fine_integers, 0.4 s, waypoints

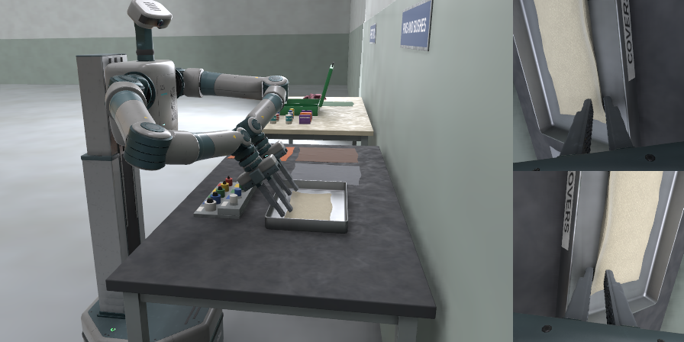R 599 -307 32, 57 -1 -82, 82 -1 57, 18. L 600 -104 32, 58 0 -81, -81 0 -58, 18. Base. Camera 737 -1613 534, -16 95 -28, 99 17 -1
59858,-30666,3199,18781,18595,5829,1835,60001,-10394,3170,-18633,18739,-5990,1831,0,0,0

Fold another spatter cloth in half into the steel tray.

57726,-30326,7521,18773,18685,5812,1835,57878,-10144,7540,-18669,18778,-5946,1831,-3,-11,4
